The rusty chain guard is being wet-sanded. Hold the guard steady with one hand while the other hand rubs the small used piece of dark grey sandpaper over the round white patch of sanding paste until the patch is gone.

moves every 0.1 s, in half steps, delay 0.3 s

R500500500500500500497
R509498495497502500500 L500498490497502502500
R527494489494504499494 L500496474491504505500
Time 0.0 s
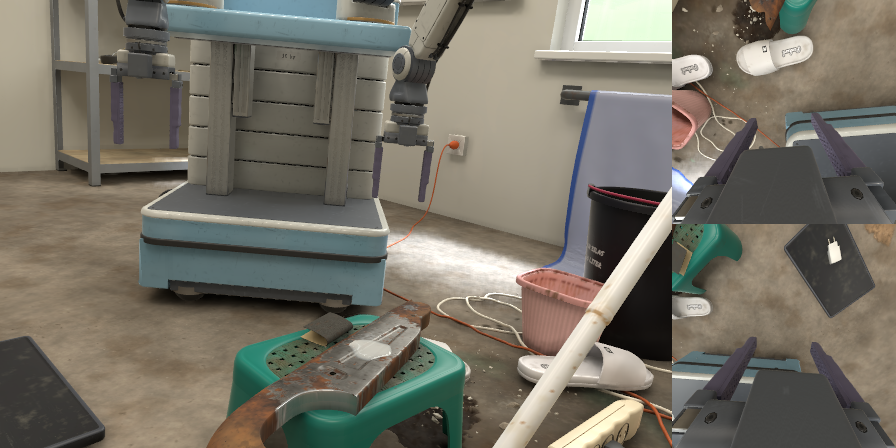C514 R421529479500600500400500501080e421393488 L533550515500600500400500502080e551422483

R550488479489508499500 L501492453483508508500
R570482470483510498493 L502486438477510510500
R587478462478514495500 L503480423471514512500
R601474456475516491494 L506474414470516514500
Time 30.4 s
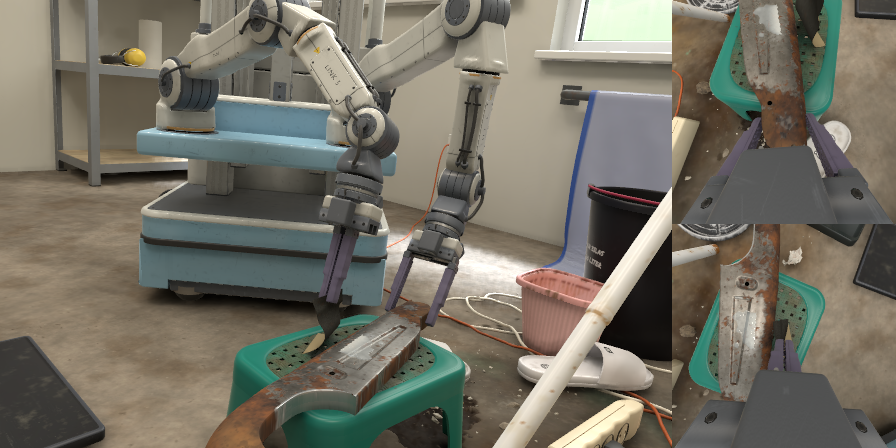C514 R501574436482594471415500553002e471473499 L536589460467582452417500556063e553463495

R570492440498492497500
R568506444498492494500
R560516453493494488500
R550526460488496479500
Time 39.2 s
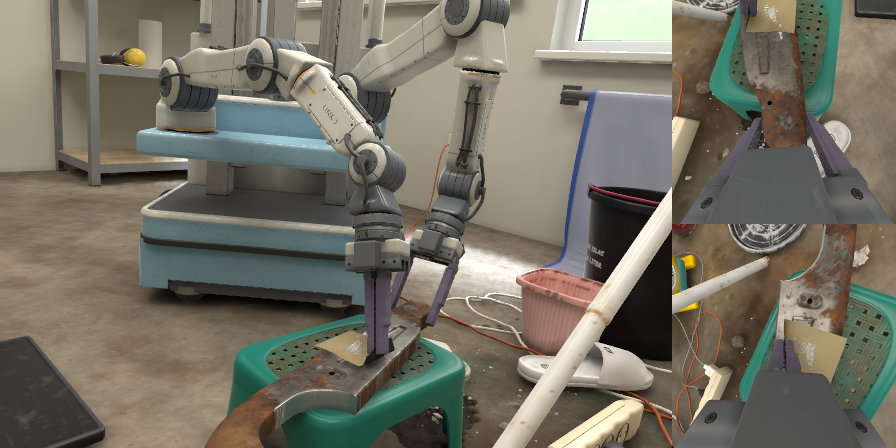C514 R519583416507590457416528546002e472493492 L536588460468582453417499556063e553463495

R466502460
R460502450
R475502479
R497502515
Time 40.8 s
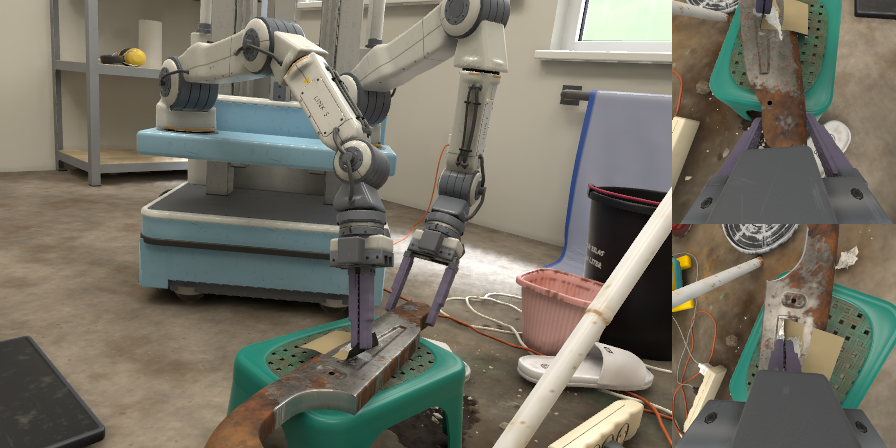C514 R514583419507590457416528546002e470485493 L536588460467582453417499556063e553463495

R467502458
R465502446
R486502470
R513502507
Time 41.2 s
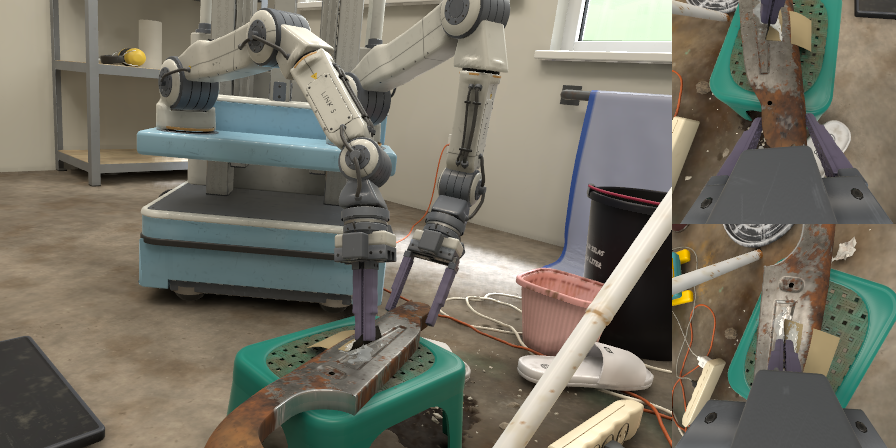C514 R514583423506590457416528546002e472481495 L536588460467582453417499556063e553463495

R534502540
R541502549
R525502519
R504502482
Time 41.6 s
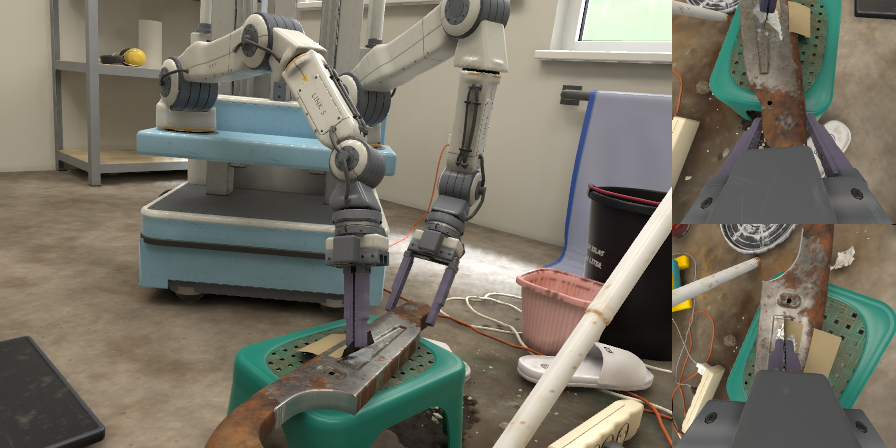C514 R513583420506590457416528546002e470483493 L536588460467582453417499556063e553463495

R486502447
R482502438
R496502465
R514498502500500500500
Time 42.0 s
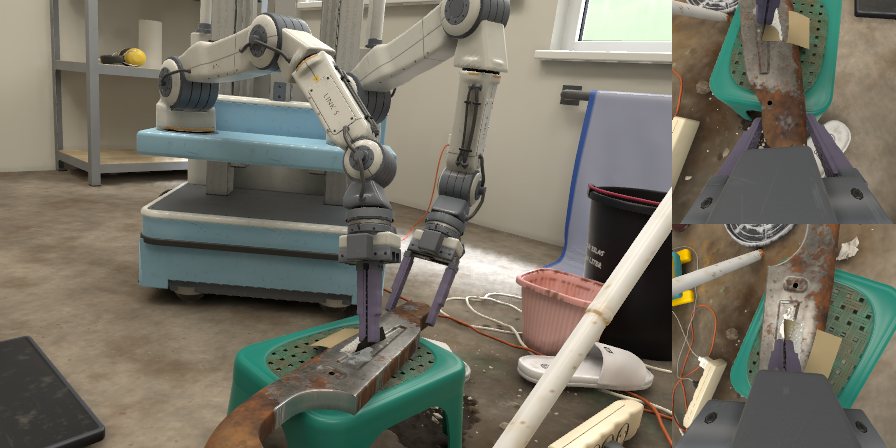C514 R516583422506590458416527546002e472483495 L536588460468582453417499556063e553463495

R514482524502500506500
R504462530506502511500
R477448536511504517500
R456448547515506522500
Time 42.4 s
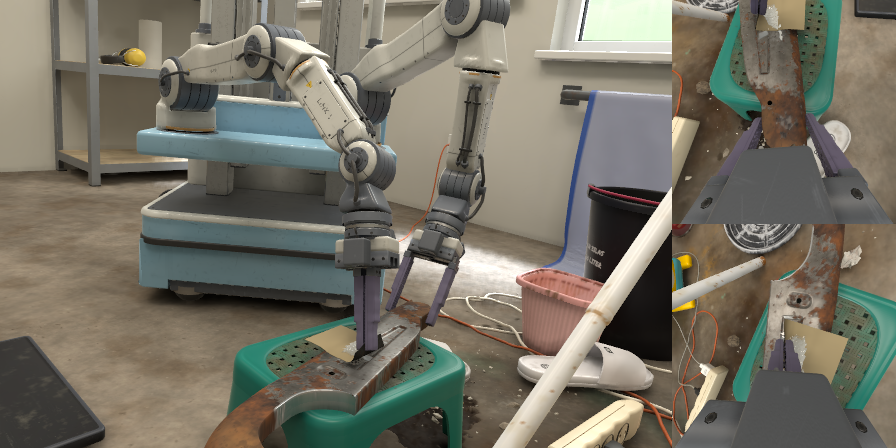C514 R516583418506590458416527546002e471487492 L536588460467582453417499556063e553463495

R440462560515506526500
R434476568515506526500
R435490566514506524500
R443498560512506521500
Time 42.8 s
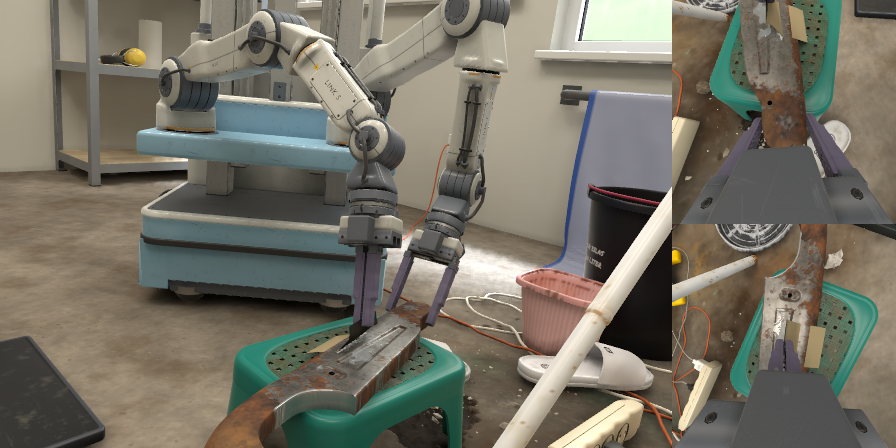C514 R512576424497593463415517549002e472482495 L536588460467582453417499556063e553463495

R461502541
R477502523505502509500
hold
hold
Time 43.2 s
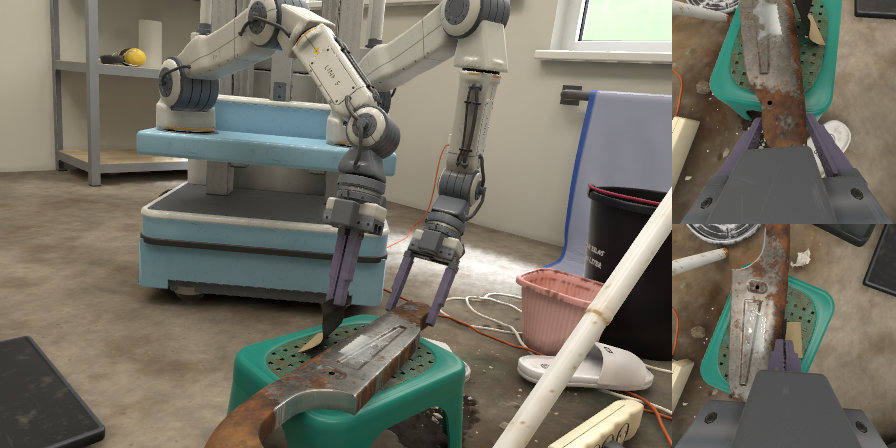C514 R503574434485594469415503552002e471474498 L536588460467582453417499556063e553463495

R500500500
hold
R505492493499500496500
R516482485493498488500
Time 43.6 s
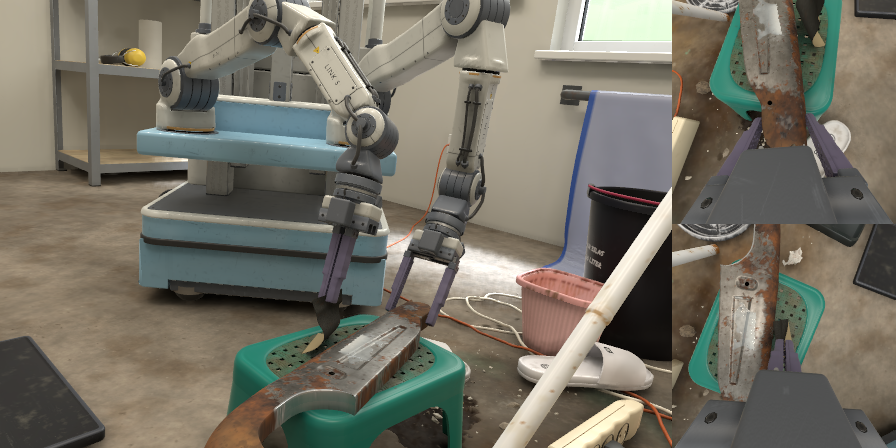C514 R501574436482594471415500553002e471473499 L536588460467582453417499556063e553463495

R529476469487496477500
R544480455482494471500
R552490444481492466500
R559500439480492465500
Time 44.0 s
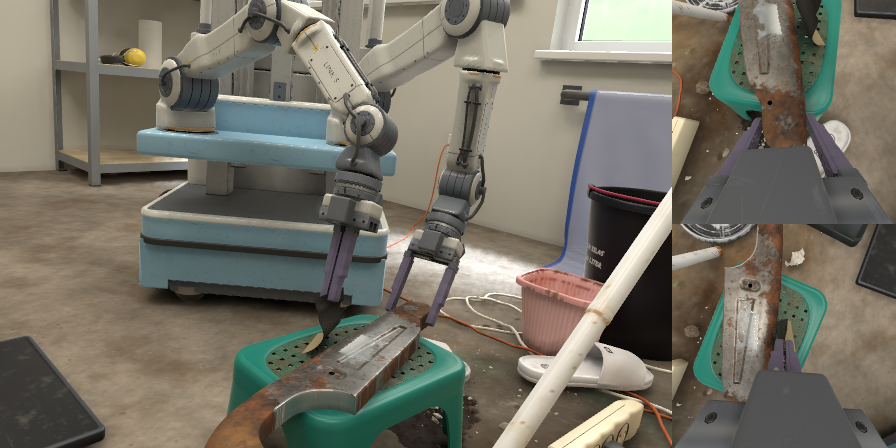C514 R502573434485594469415504552002e471472499 L536588460467582453417499556063e553463495

R555512444481494466500
R548524457482496468500
R536536472487498477500
R523542484492498486500
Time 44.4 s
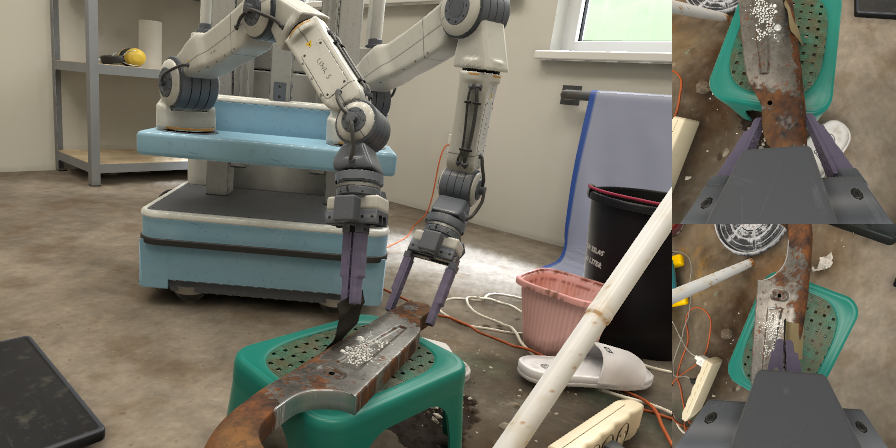C514 R510571426503591460415523548002e469471498 L536588460467582453417499556063e553463495

R514544492
R508538497
R503534498499500498500
R499524493
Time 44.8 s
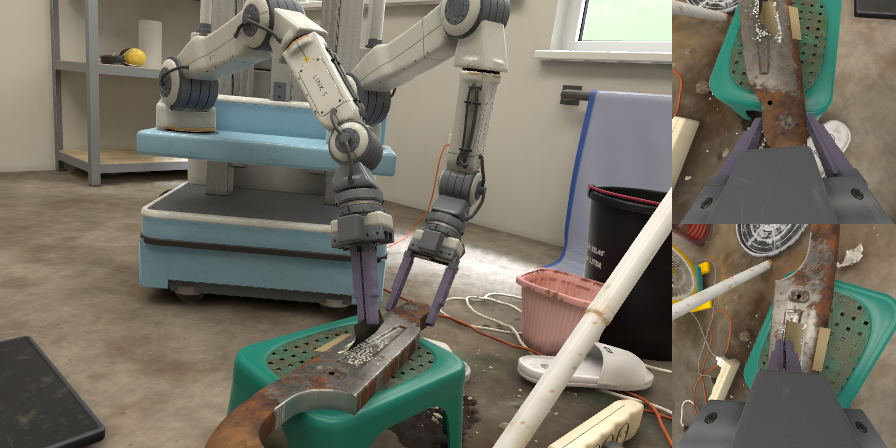C514 R516576421514588454418537545002e469475496 L536588460467582453417499556063e553463495

R498516491
R497506492
hold
hold
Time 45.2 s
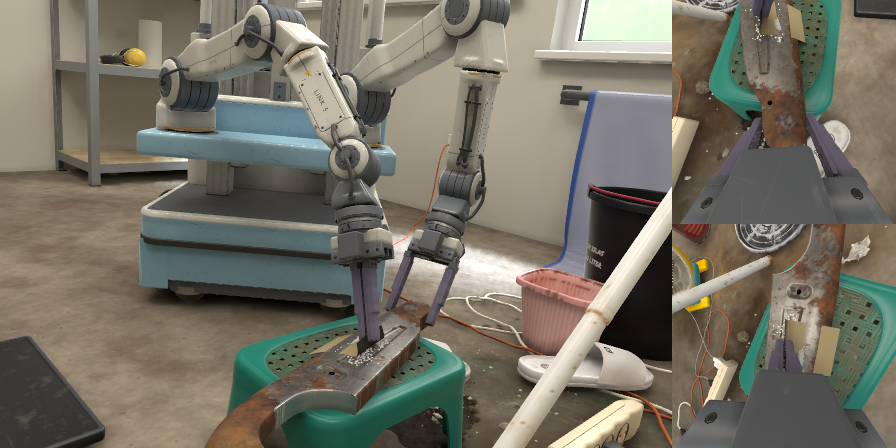C514 R516582421515587453419538544002e470480494 L536588460467582453417499556063e553463495

hold
hold
hold
hold
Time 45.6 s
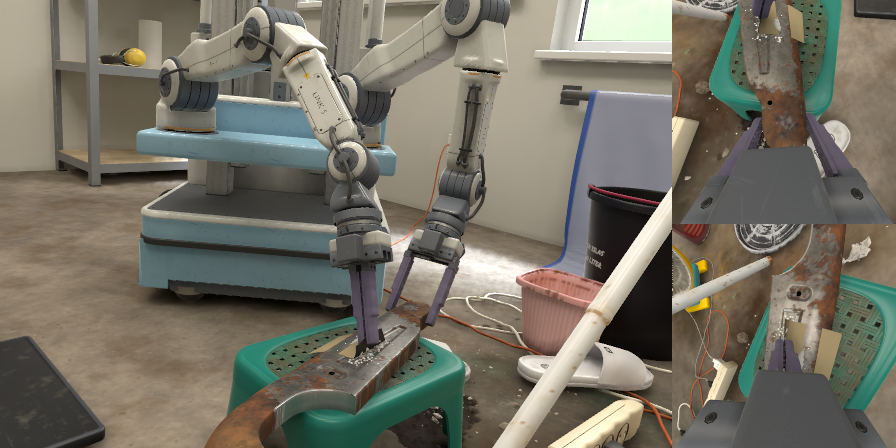C514 R516582420515587453419538544002e470480494 L536588460467582453417499556062e553463495

hold
hold
hold
hold
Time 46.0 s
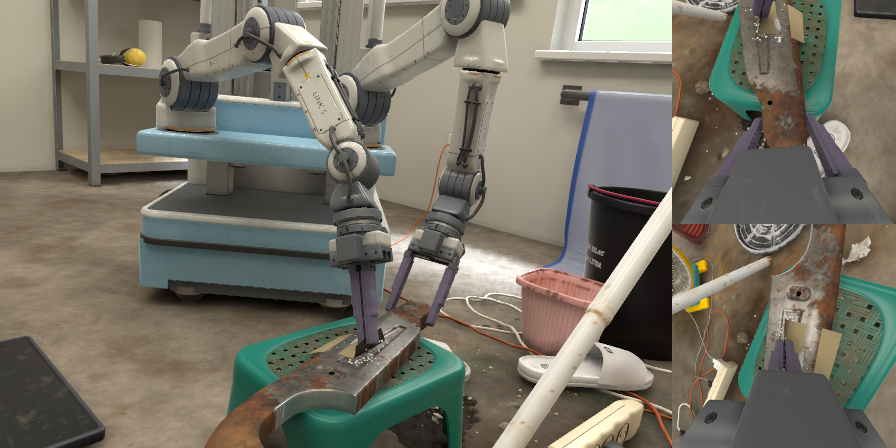C514 R516582420515587453419538544002e470480494 L536588460467582453417499556062e553463495

hold
hold
L499502498499502498506
hold
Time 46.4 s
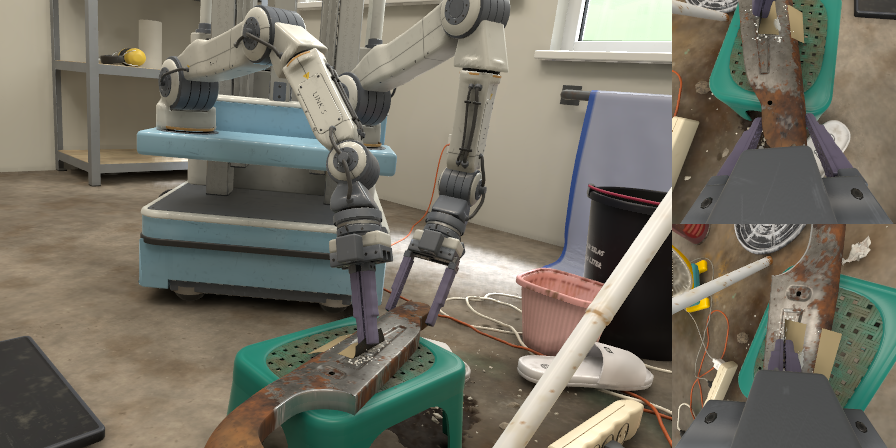C514 R516582420515587453419538544002e470480494 L536588460467582453417499556062e553463495

hold
hold
hold
hold
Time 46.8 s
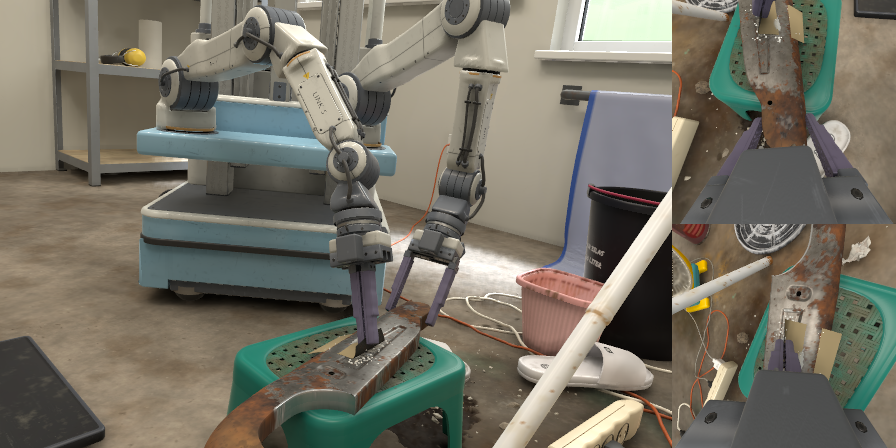C514 R516582420515587453419538544002e470480494 L536588460467582453417499556062e553463495

hold
hold
hold
hold
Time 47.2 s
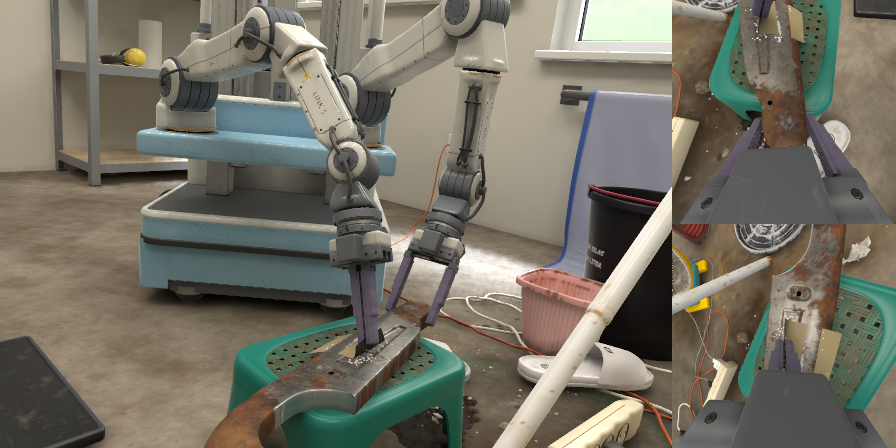C514 R516582420515587453419538544002e470480494 L536588460467582453417499556062e553463495

hold
hold
hold
hold
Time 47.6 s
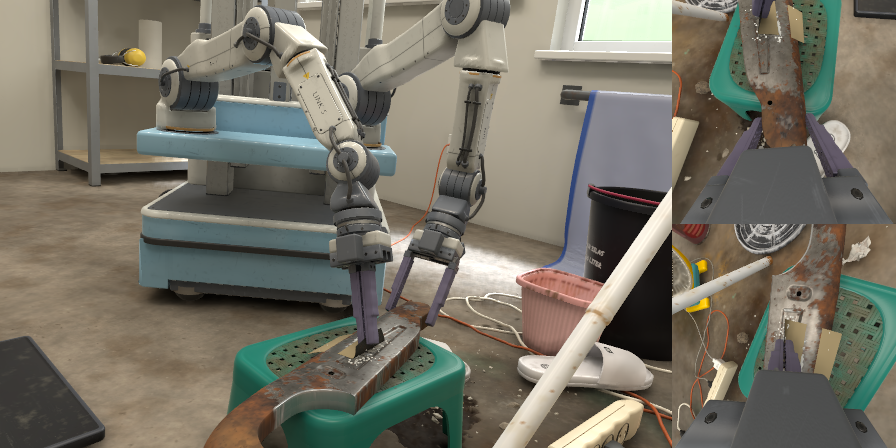C514 R516582420515587453419538544002e470480494 L536588460467582453417499556062e553463495

hold
hold
hold
hold
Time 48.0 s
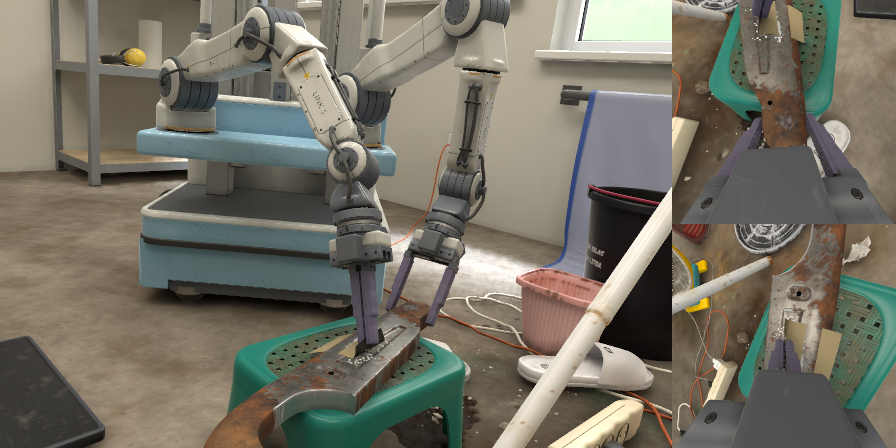C514 R516582420515587453419538544002e470480494 L536588460467582453417499556062e553463495

hold
hold
hold
R501492504
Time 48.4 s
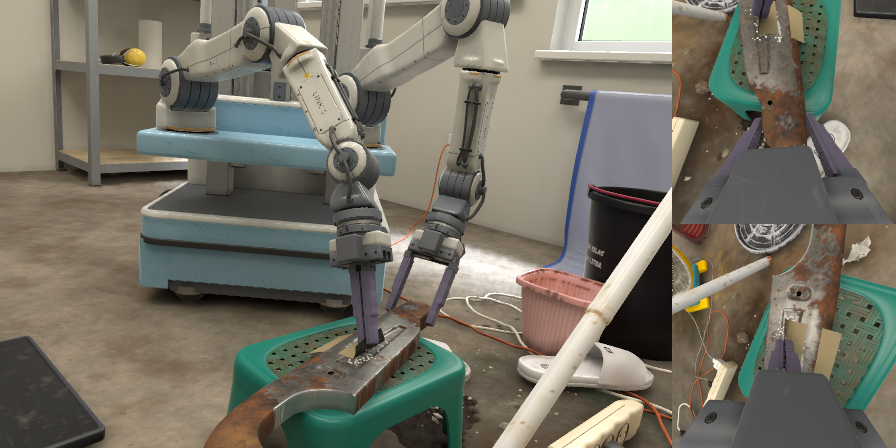C514 R516582420515587453419538544002e470480494 L536588460467582453417499556062e553463495

R502484509500500497500
R506478511500498484500
R506474508501496472500
R507472502496496460500
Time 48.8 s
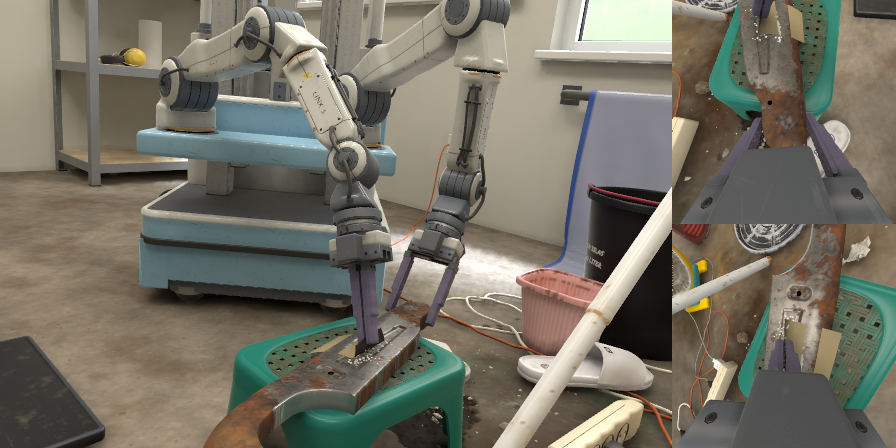C514 R516582420515587453419538544002e470480494 L536588460467582453417499556062e553463495

R506470501493496455500
R506470501488498456500
R504468499482500458500
R503472498477504462500
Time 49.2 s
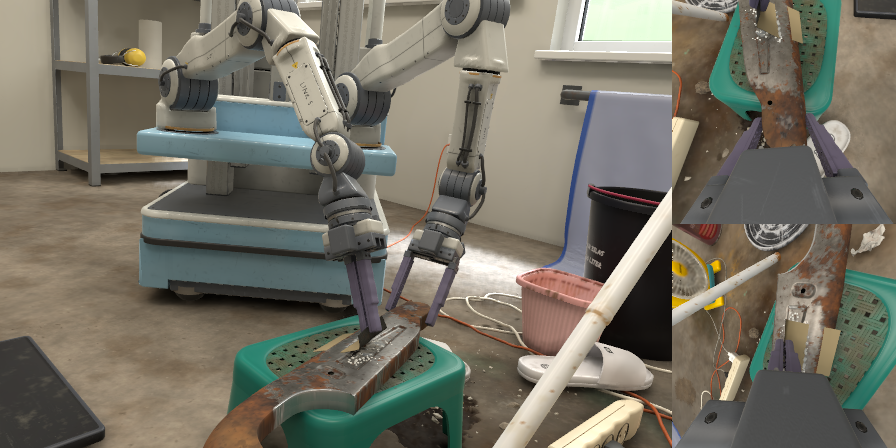C514 R517578421528584453424549543002e467475494 L536588460467582453417499556062e553463495

R499476493473506465500
R500490490471508469500
R499502486470508475500
R496514475476508483500
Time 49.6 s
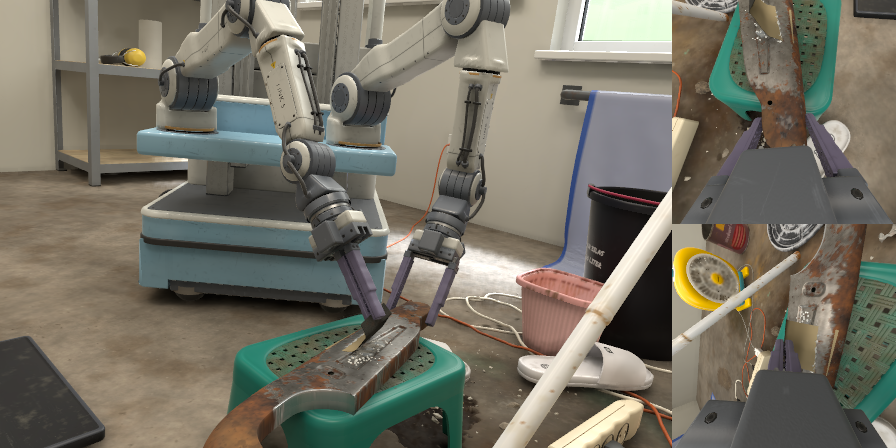C514 R518573421546571446438569537002e463470493 L536588460467582453417499556062e553463495

R495518468
R504522482
R517522505
R528522532
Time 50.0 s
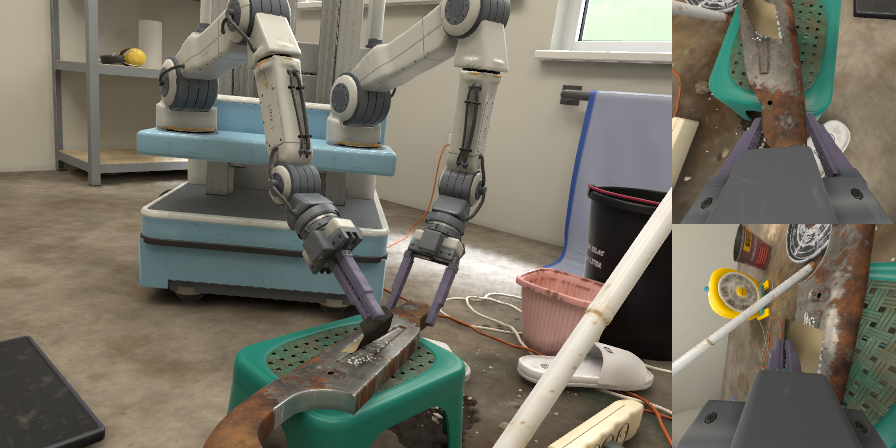C514 R517573419551556435449581529002e463474492 L536588460467582453417499556062e553463495

R531518539
R516516518
R499510486
R484506457
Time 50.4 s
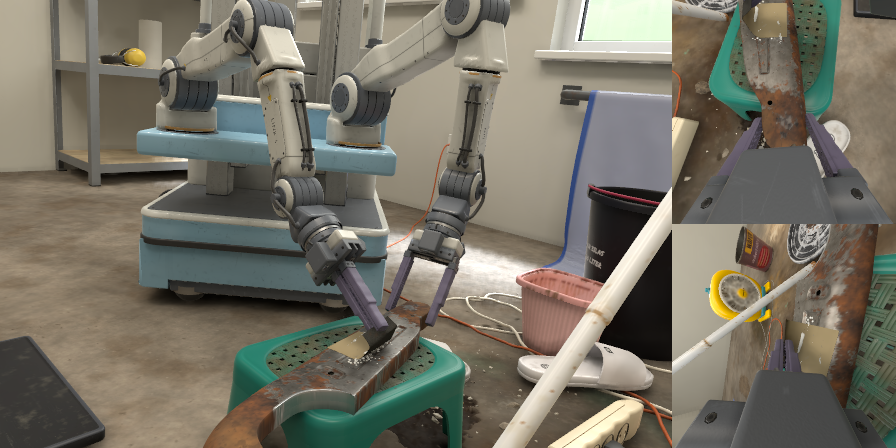C514 R520577419551554433450582528002e465478491 L536588460467582453417499556062e553463495

R479502450
R490502477
R506500508
R515500522
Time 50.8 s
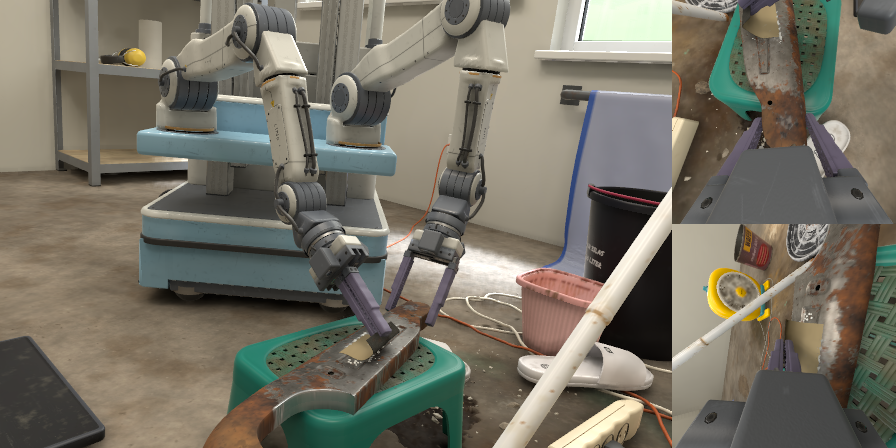C514 R520578418551554433450582528002e466480491 L536588460467582453417499556062e553463495

hold
hold
hold
hold
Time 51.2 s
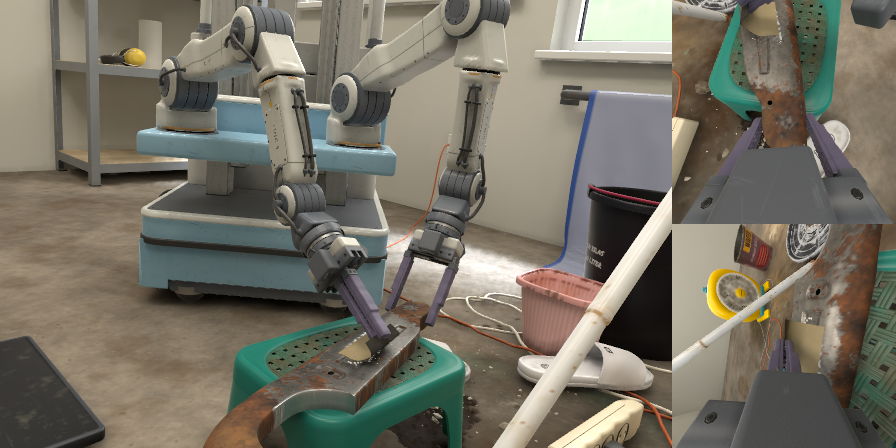C514 R520579417551554433450582528002e465481490 L536588460467582453417499556062e553463495

R490506477
R482512458
R483516455
R495516474
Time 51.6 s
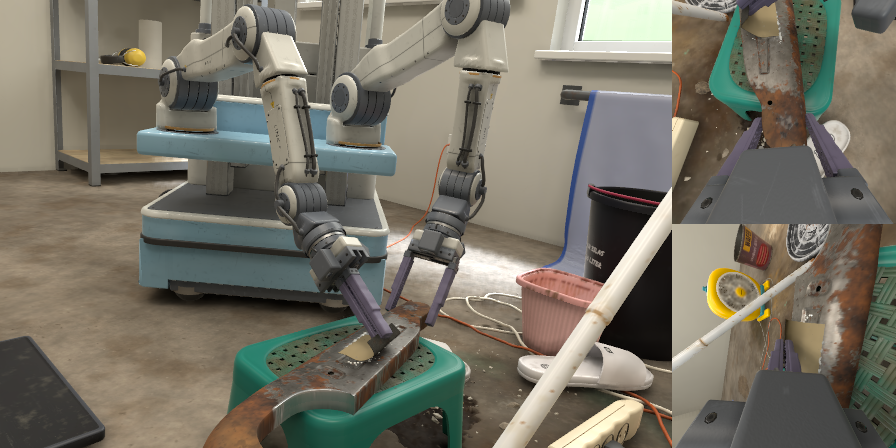C514 R521579418551554433450582528002e466481491 L536588460467582453417499556062e553463495

R513512510
R528506542
R539502566
R540500570
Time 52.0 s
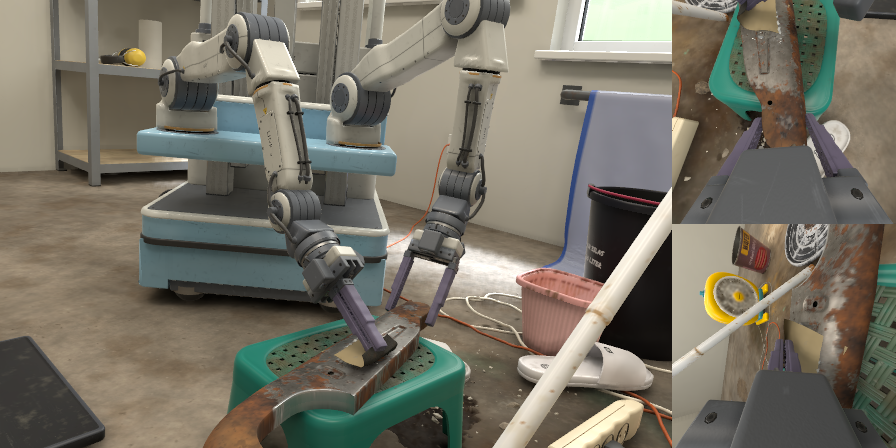C514 R519581412551554433450582528002e464484488 L536588460467582453417499556062e553463495

R529500553
R512502529
R490502490
R471500459
